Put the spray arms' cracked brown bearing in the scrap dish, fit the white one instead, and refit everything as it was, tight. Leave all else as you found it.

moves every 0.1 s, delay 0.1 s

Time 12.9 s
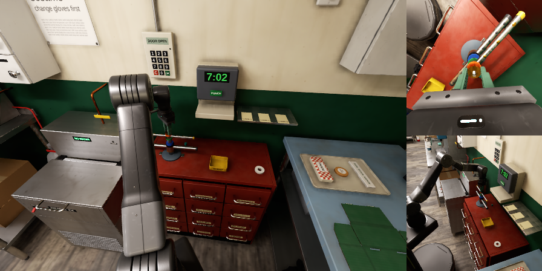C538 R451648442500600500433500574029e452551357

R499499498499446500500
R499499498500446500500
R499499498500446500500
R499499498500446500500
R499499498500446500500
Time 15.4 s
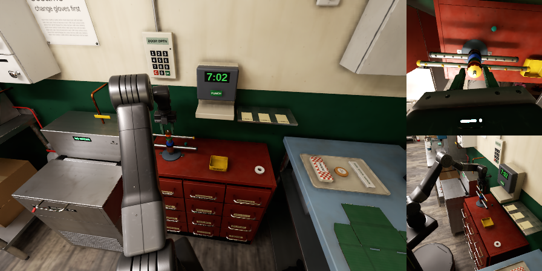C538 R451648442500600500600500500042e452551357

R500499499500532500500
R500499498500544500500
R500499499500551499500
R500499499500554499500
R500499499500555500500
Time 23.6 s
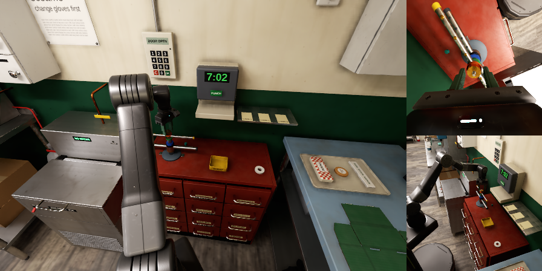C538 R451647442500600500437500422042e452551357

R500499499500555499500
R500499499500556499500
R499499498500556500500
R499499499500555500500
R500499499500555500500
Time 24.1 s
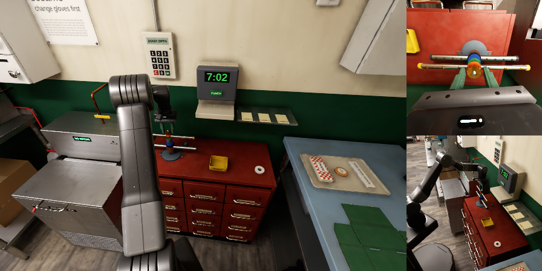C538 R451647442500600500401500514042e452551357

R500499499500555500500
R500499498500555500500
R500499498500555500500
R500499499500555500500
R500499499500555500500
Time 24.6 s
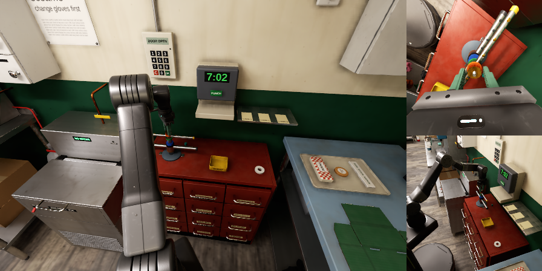C538 R451648442500600499460501592042e452551357

R499499499500555499500
R499499499500554499500
R500499499501548500500
R500499498501540500460
R500499498500523500460
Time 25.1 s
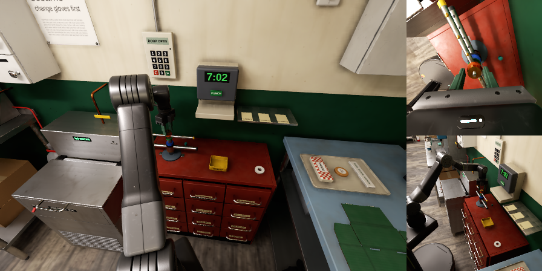C538 R451648442500600500554500584042e452551357

R499499499500508500460
hold
R500499499500500500461
hold
hold
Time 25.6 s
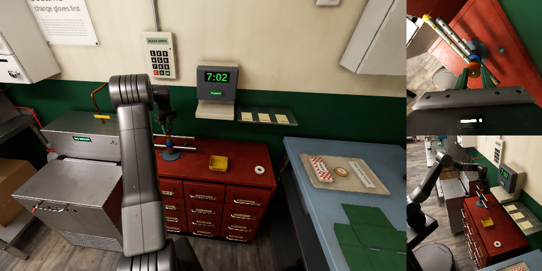C538 R451648442500600500571500571029e452551357

hold
R499499498500484500500
R499499498500467500500
R499499498500455500500
R499499498500448500500
R499499498500445500500
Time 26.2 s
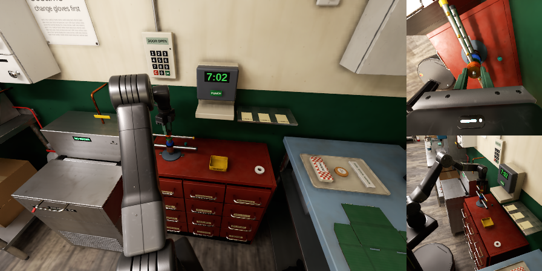C538 R451648442500600500536500593029e452551357

R499499498500445500500
R499499498500445500500
R499498498500445500500
R499498498500445500500
R499498498500444500500
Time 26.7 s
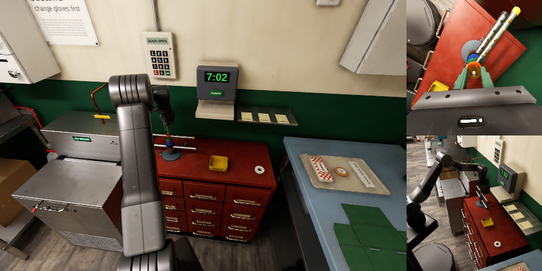C538 R451647442500600500440500580029e452551357

R500498498500444500500
R500498498500445500500
R500498498500445500500
R500498498500445500500
R500498498500445500500
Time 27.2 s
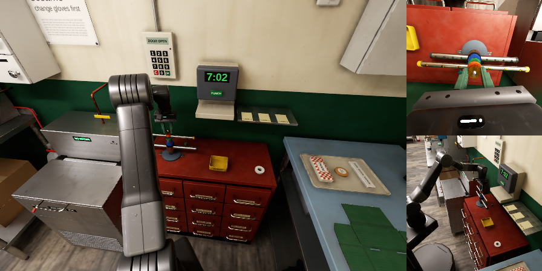C538 R451647442500600500401500489029e452550357

R500498498500445500500
R500498498500445500500
R500498498500445500500
R500498498500445500500
R500498498500444500500
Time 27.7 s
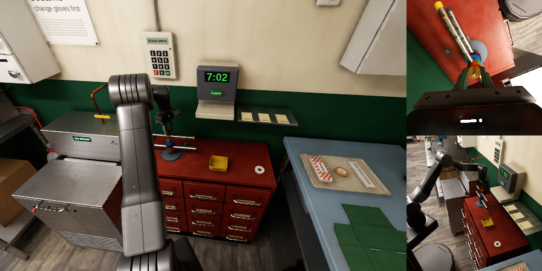C538 R452647442500600500457500410029e452550357

R500498498499444500500
R500498498499445500500
R500498498500445500500
R500498498500445500500
R499498498500445500500
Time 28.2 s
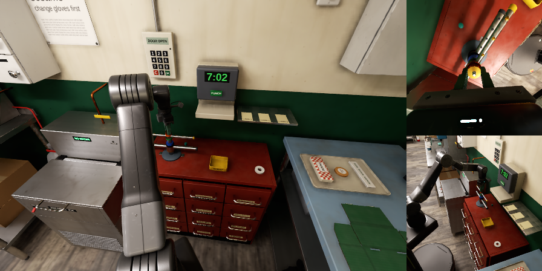C538 R452647442500600500555500417029e452550357

R499498498500446500500
R499498498500451500500
R500498498500460500513
R500498498500477500500
R500498498500492500500
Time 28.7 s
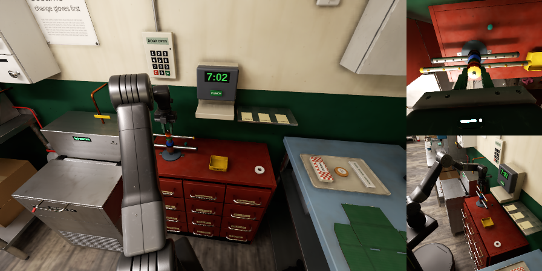C538 R451647442500600500600500493029e452550357

hold
R499499499500503500500
R499500499500516500500
R500500499500532500500
R500500499500545500500
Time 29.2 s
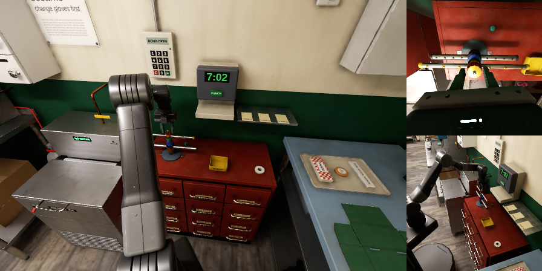C538 R451647442500600500600500491042e452550357

R500499499500552500500
R500499498500555500500
R500499498500555500500
R500499499500555500500
R499499499500556500500
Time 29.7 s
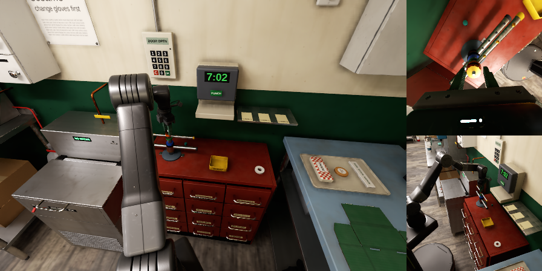C538 R451647442500600500552500414042e452550357

R500499499500556500500
R500499499500555500500
R500499499500555500500
R499499498499556500500
R499499498499556500500
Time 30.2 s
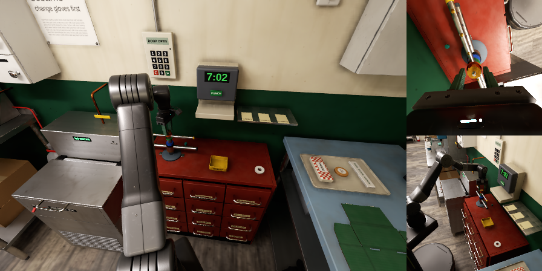C538 R451647442500600500453500412042e452550357

R500499499500555500500
R500499499500555500500
R500498499500556500500
R500499499500556500500
R500499498500555500500
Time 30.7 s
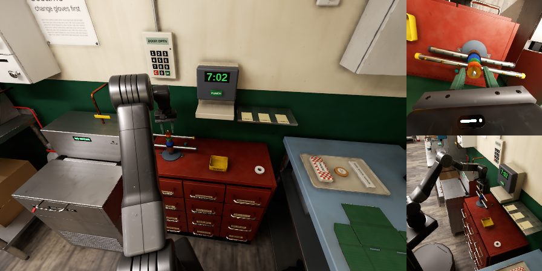C538 R451647442500600500400500495042e452551357

R500499498500555500500
R500499499500556500500
R500499499500556500500
R499499499500554500500
R499499499500548500500
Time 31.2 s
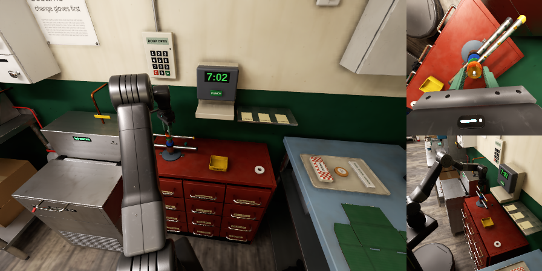C538 R451647442500600500445500583042e452550357

R500499499500540500460
R500499498500524500460
R500499498500508500460
hold
R500499499500500500464
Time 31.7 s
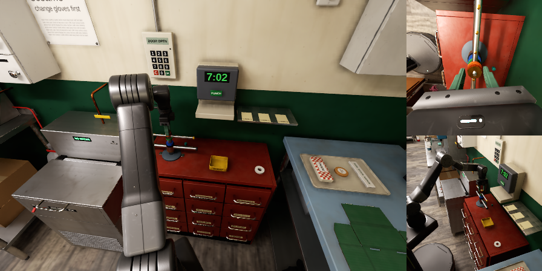C538 R451647442500600500500500600036e452550357

hold
hold
hold
R500499498500484500500
R500499498500467500500
R500499498500454499500
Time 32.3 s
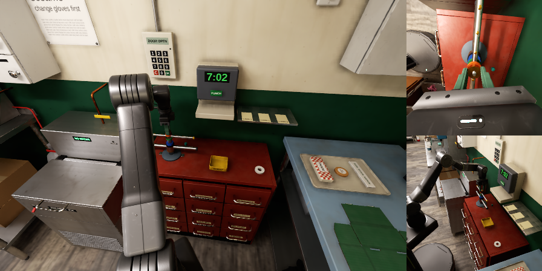C538 R451647442500600500491500600029e452550357

R500499498500447500500
R500499498500445500500
R500499498500444500500
R500499498500444500500
R500499498500444500500
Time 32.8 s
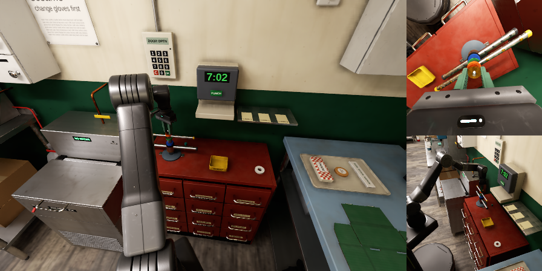C538 R451647442500600500414500551029e452550357

R500499498500444500500
R500499498500445500500
R500499498500445500500
R500499498500444500500
R500499498500444500500
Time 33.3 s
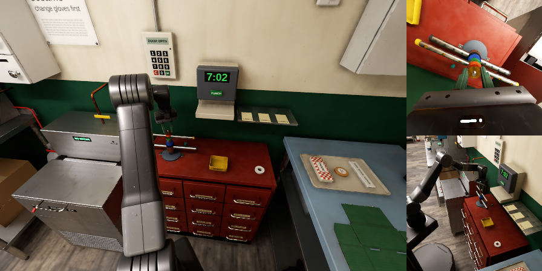C538 R452647442500600500412500453029e452550357

R500499498500444500500
R500499498500445500500
R500499498500445500500
R500498498500444500500
R500498498500444500500
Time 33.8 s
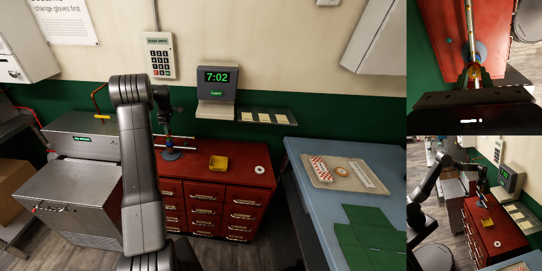C538 R452647442500600500496500400029e452550357

R500498498500444500500
R500498498500444500500
R499498498500445500500
R499498498500446500500
R499498498500451500500
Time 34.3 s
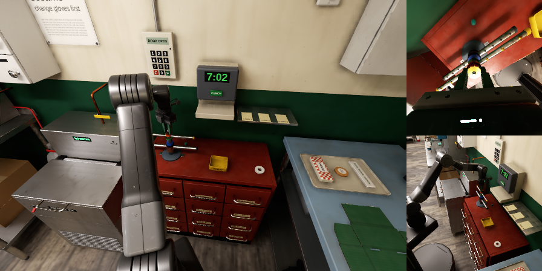C538 R452647442500600500584500445029e452550357

R500498498500460500513
R500498498500476500500
hold
hold
hold
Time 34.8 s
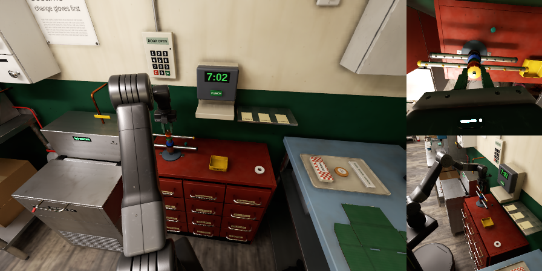C538 R451647442500600500600500501030e452550356

hold
R499500499500503500500
R499500499500516500500
R500499499500532500500
R500499499500544500500
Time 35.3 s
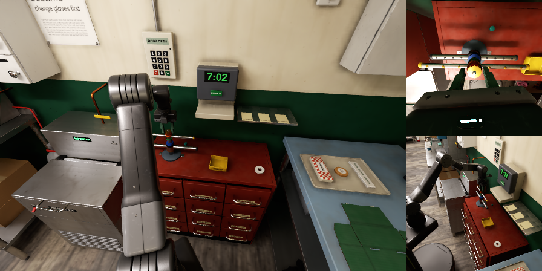C538 R451647442500600500600500491042e452550357

R500499499500552500500
R499499499500555500500
R500499498500555500500
R500499498500555500500
R500499499500556500500
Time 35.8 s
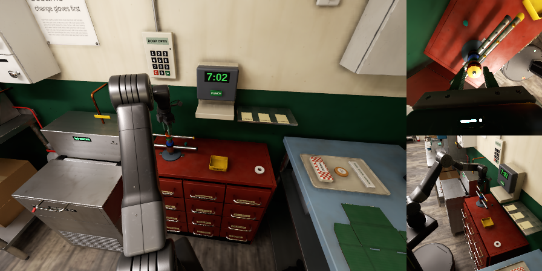C538 R451647442500600500552500415042e452550357

R499499499500556500500
R500499499500556500500
R500499499500555500500
R500499499500555500500
R500499498500556500500
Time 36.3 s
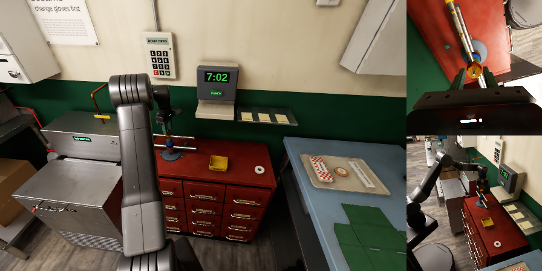C538 R451647442500600500453500412042e452550357

R500499498500556500500
R499499499500555500500
R499499499500555500500
R500499499500556500500
R500499498500556500500
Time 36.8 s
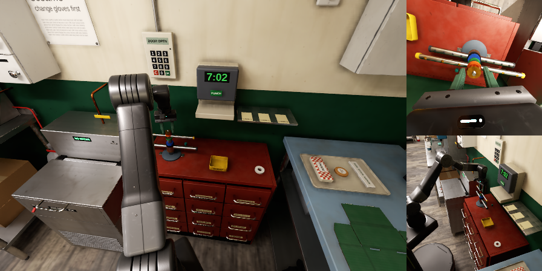C538 R451647442500600500400500495042e452550357

R500499499500555500500
R500499499500555500500
R500499499500556500500
R500499498500555500500
R499499498500549500500
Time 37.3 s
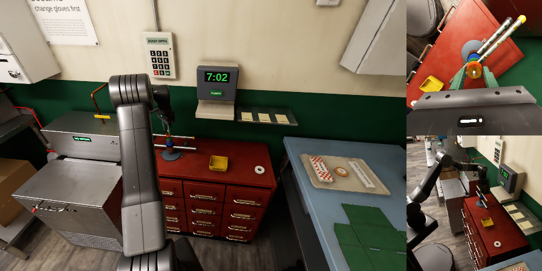C538 R451647442500600500445500583042e452551357

R499499499500540500460
R500499499500523500460
R500499499500508500460
R500499499501501500466
hold
